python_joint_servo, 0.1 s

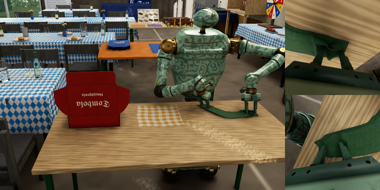R joints 32 15 -49 118 104 -134 -7, 308 -5 798, -25 35 -91, 81 59 1, 42. L joints 99 59 -123 127 68 -71 104, 430 264 797, 31 0 -95, -4 100 -1, 46. Torso joints 271. Base. Camera 1887 -575 1582, -91 8 -40, 9 100 0
right.servo_j([0.567, 0.260, -0.859, 2.056, 1.807, -2.342, -0.119])
right.gripper.move(0.042)
left.servo_j([1.736, 1.037, -2.141, 2.212, 1.180, -1.238, 1.814])
left.gripper.move(0.046)
torso.move(0.271)
base.move(0.000, 0.000, 0.000)

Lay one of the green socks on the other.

right.servo_j([0.550, 0.282, -0.863, 2.082, 1.804, -2.338, -0.116])
right.gripper.move(0.049)
left.servo_j([1.729, 1.060, -2.147, 2.196, 1.178, -1.212, 1.768])
left.gripper.move(0.049)
torso.move(0.270)
